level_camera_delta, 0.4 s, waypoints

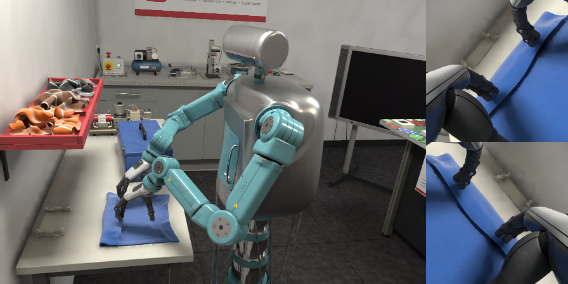R -240 714 1206, 3 100 1, -91 4 -41, 89, tips 15 -5 124, 21 99 125, 4 99 125. L -213 714 1064, 3 100 0, 100 -3 -4, 90, tips 15 6 125, 22 -100 126, 4 -99 125. Base. Camera 768, 2 37 93, 100 -6 0

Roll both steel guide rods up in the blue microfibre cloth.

R496507499500500500501i500500500m500500500 L496507499500499499499t500501499i500499500m500500500 B500500500
